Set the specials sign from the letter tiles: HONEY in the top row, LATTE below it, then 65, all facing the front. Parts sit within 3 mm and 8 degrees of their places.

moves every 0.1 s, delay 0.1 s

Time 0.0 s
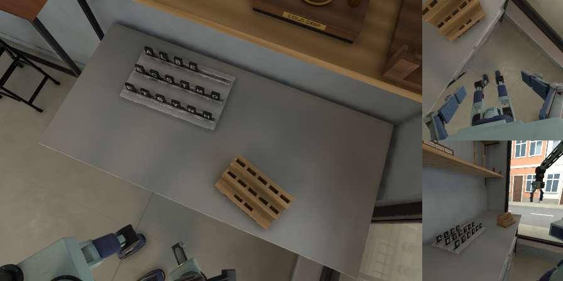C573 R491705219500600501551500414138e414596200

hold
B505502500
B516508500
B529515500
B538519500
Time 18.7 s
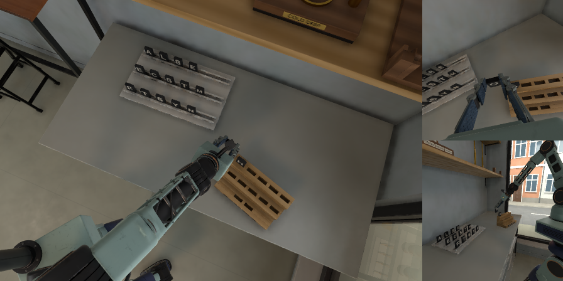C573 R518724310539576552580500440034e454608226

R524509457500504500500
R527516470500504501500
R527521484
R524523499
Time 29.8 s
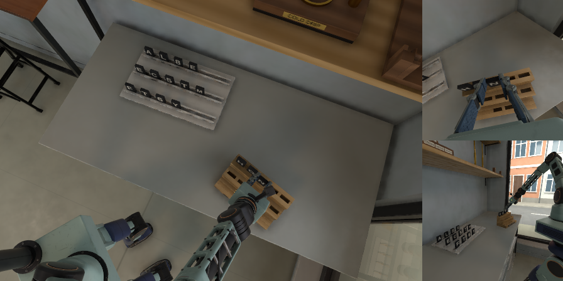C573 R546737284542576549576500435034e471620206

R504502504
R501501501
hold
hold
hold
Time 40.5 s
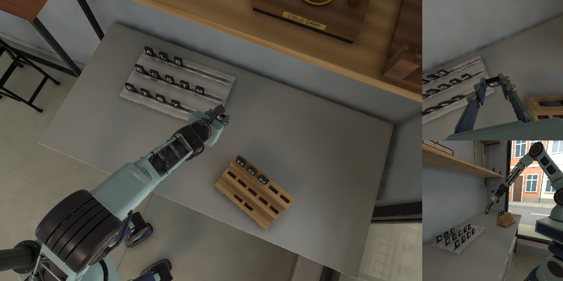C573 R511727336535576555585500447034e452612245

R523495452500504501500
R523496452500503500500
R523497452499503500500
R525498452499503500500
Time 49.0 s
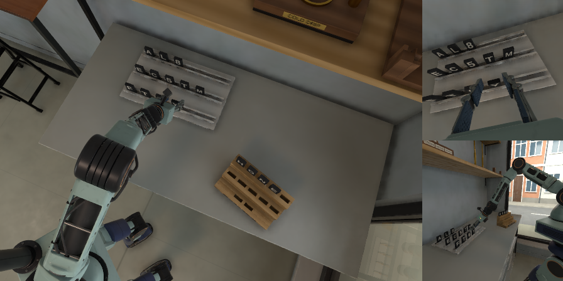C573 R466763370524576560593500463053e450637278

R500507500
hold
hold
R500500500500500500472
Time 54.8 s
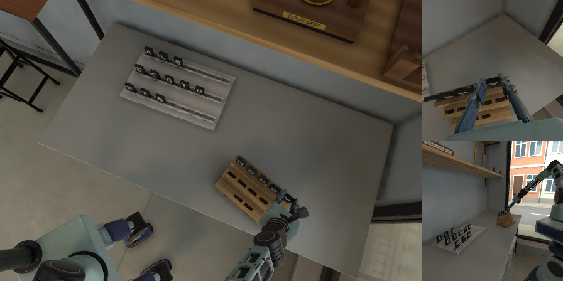C573 R566739269542576549575500434034e480632194

R500506500
R500505500
R500505500
R500505500
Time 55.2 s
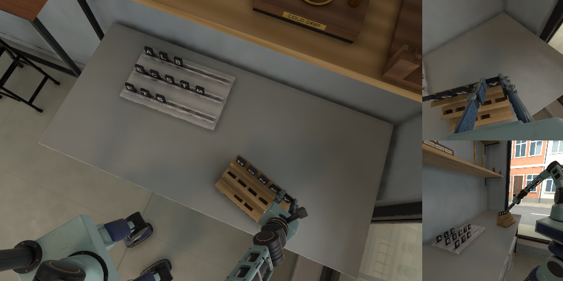C573 R566741269542577549575500434034e481633194

R500504500
R500503500
hold
hold
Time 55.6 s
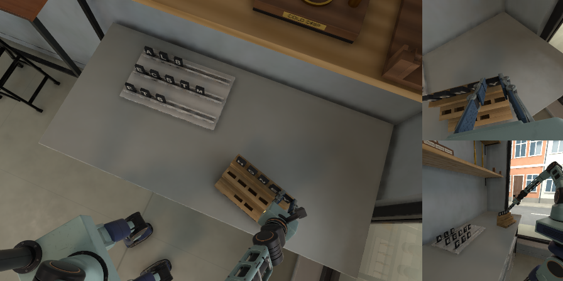C573 R566743269542576549575500434034e481634194

R500501500500500500510
R500501500500500500504
hold
hold
hold
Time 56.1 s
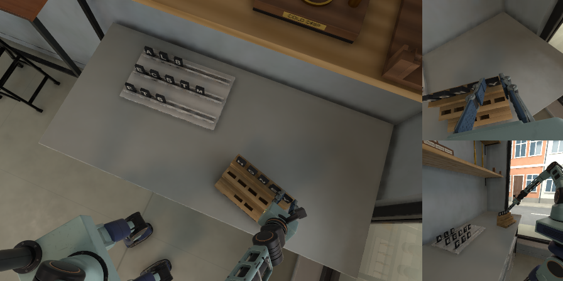C573 R566743269542576549575500434038e481634194

hold
R497496497
R494491495
R490485494
R484482498500499500515
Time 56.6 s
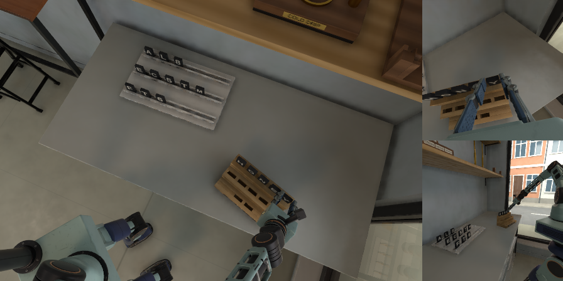C573 R565741268542576549575500434038e480633193

R476484510
R469488523500499500500
R466494534500498500500
R464497539
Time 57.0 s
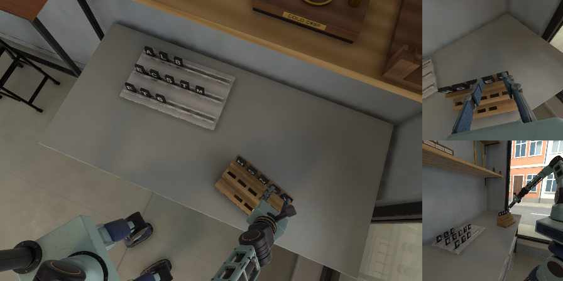C573 R555735272542576549576500435054e474625195

R465500542501498500500
R466501543501497500500
R467503544500497500500
R468504544500497500500
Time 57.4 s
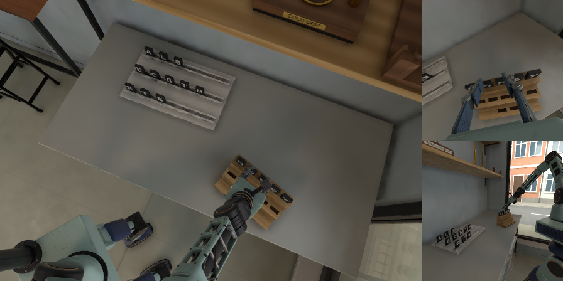C573 R540734290541576551578501437053e470619208

R468504544501497500500
R468505544501497500500
R468505545500497499500
R468505545500497499500
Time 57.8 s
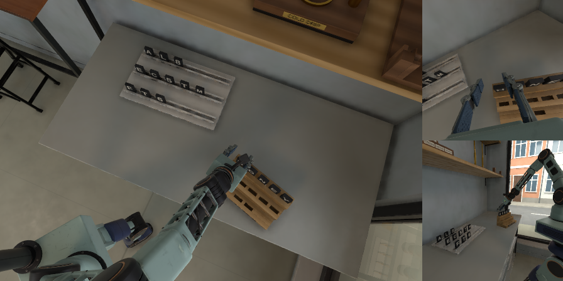C573 R527736309539575554581501441053e467617225

R469506545500496500500
R470507544501496500500
R470507545501497500500
R470507546501497499500e487508536
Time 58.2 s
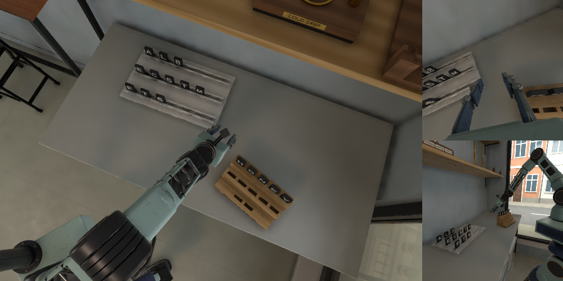C573 R513739329536575556584501445054e462618242

R470507545500496499500e487509534
R471508544500496500500e484510535
R470507545501497500500e481511535
R470508545501497499500
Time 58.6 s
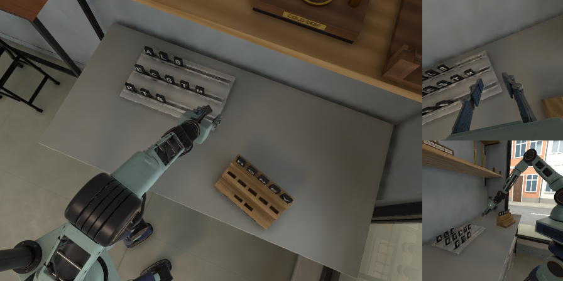C573 R500742349533574558586501450053e456621258

R470508546501497499500
R471508545501497499500
R471509545501497500500
R471509545501497500500
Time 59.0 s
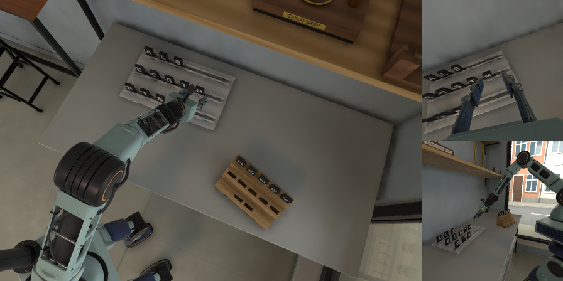C573 R488746369531573561589500454053e446628273

R471509545501497499500
R471509546501497499500
R472510545
R473510544501498499500
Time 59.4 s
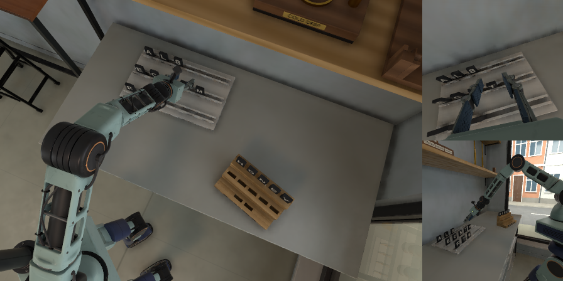C573 R475750389528572563591501458053e433637287

R472510545501497499500
R473511546
R473511544501499500500
R474510541501499499500
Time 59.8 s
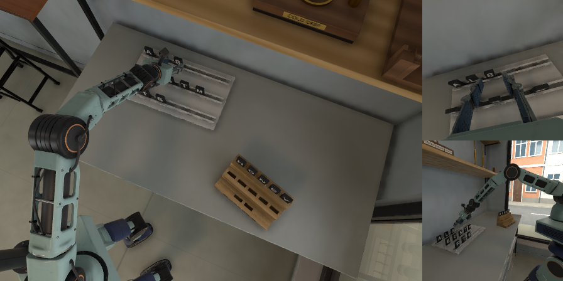C573 R463754409527572564592500461053e416653298

R479509535501499499500
R483509528
R491508518
R495506509
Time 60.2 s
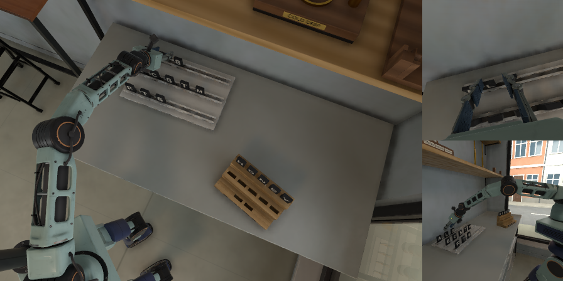C573 R452758424526572564593500463053e406673303

R498504504
hold
R501502500
hold
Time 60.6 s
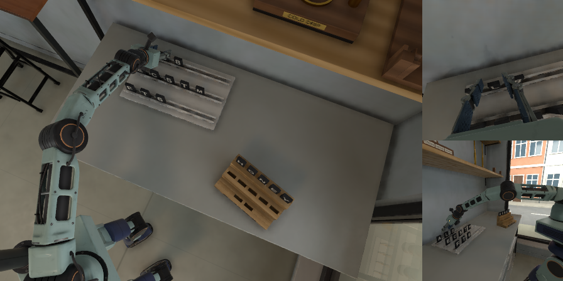C573 R451760427526572565593500463053e406678304

hold
hold
hold
R499503499
R498507499
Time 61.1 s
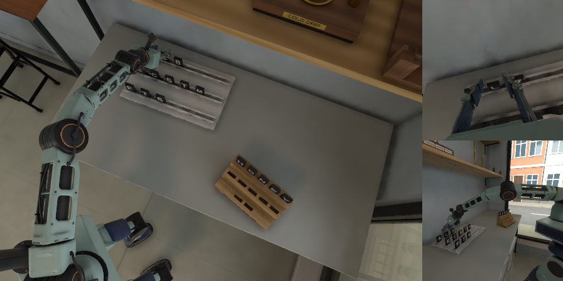C573 R451761427526571565593500463054e406678304

R497512499
R498513500
R499511500
R500507500
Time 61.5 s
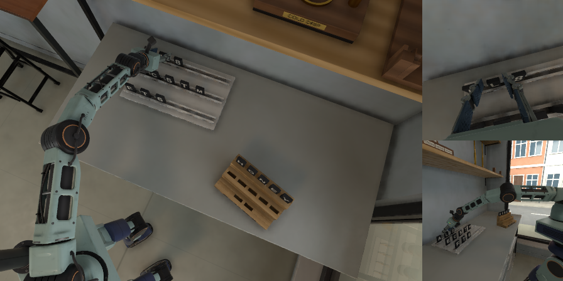C573 R450766426526572565593500463053e406681304

hold
hold
R500500500500499500472
hold
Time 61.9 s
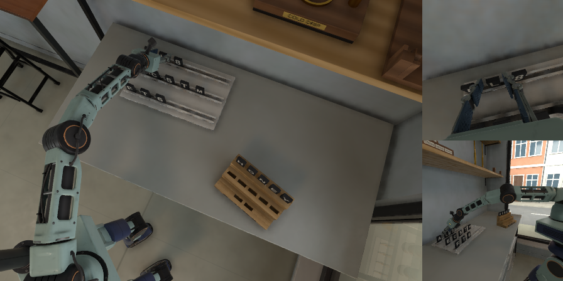C573 R450767426526571565593500463053e406682304

R501500500500500500500
hold
hold
hold
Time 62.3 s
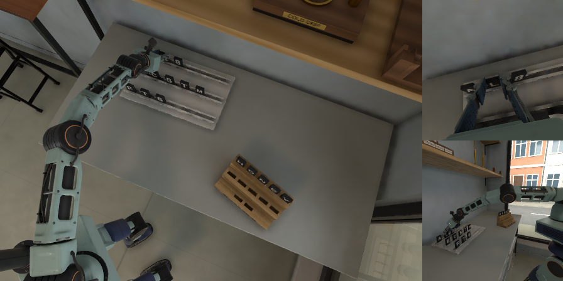C573 R450767426526571565593500463035e406682304

hold
hold
R500494500
R500487499
R503478493
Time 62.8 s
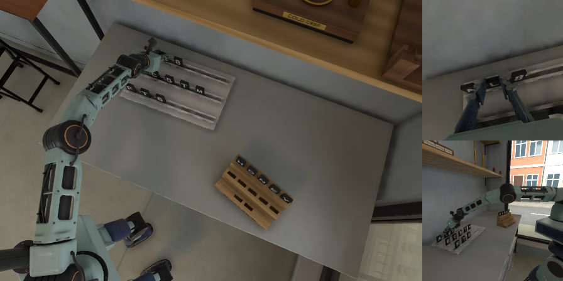C573 R450766426526571565593500463034e406681304

R507473485500501500500
R513471472500502500500
R517475461499502500500
R520480453499503501500
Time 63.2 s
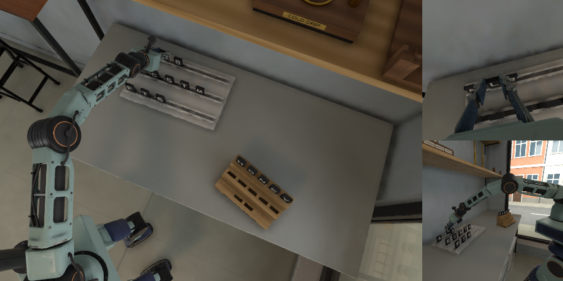C573 R453755420527571565592500462034e406665302

R521485451499503501500
R522489451499503500500
R523490450499504500500
R523492451499504501500
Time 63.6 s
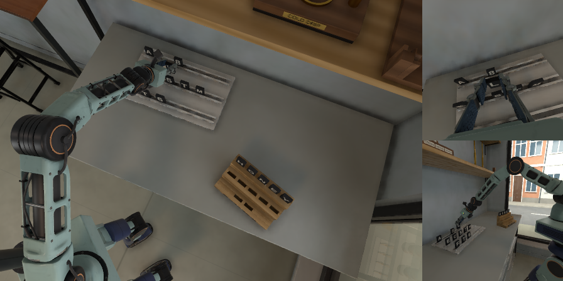C573 R462748399530571564591500458034e416641292

R524493450499504501500e533470473
R525494450499504500500e532474472
R525495450499504500500
R525496450499505501500
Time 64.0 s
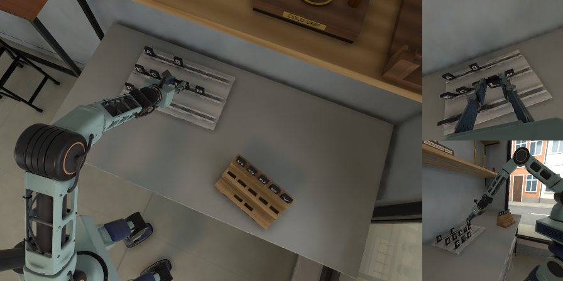C573 R471744378533571562588500453034e429627280

R525496451500505501500
R525497451500505500500
R526498450499505500500
R525499451499504501500
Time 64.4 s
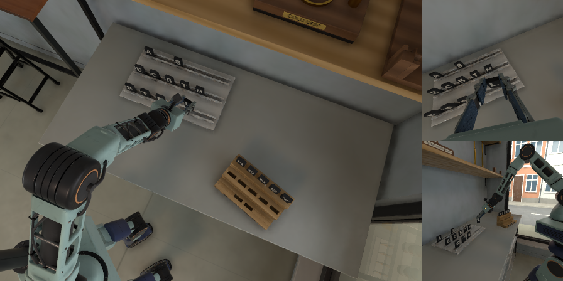C573 R482742356537571560585500447034e440620268

R525500451500504501500
R526500451500504500500
R526500451500504500500
R526501451500504500500
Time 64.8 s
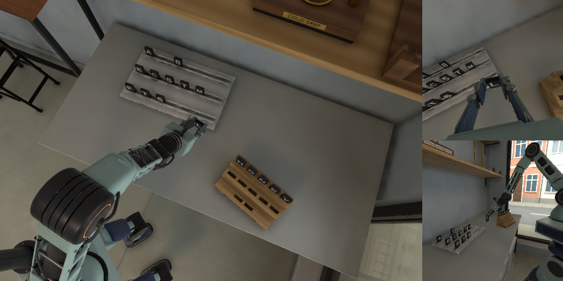C573 R493742334541571557581500442034e448615255

R527503452500504500500
R528503453500504500500
R527504454499503500500
R528506455499503500500
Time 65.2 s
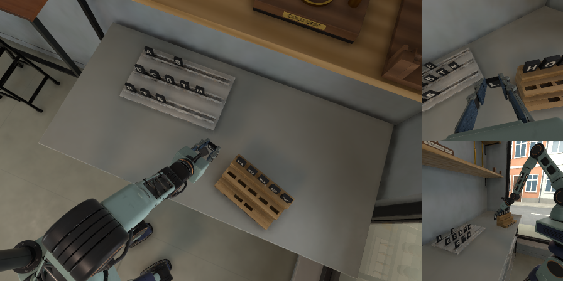C573 R504743313544571555578500437034e455613243

R529508459500503500500
R526510469
R522510479
R516509490
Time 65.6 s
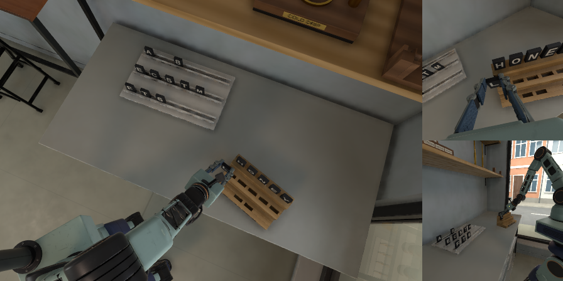C573 R516746296546571553576500435034e463615231

R510507498
R504505501
R501502501e504503497
Re502501496
